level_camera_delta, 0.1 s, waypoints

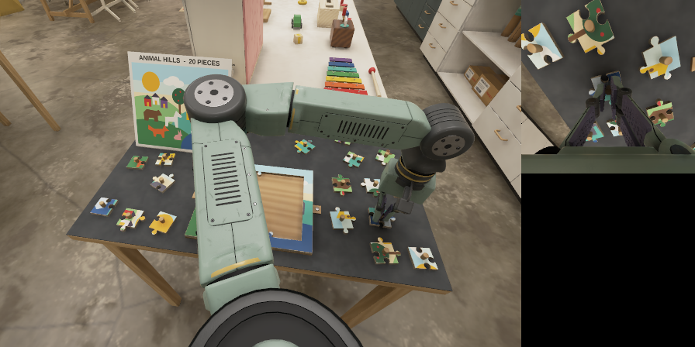R 291 497 308, 0 100 0, -90 0 44, 8. Base. Camera 529, 0 75 66, 100 0 0

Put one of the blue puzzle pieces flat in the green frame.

R497483500500500500492 B500500500
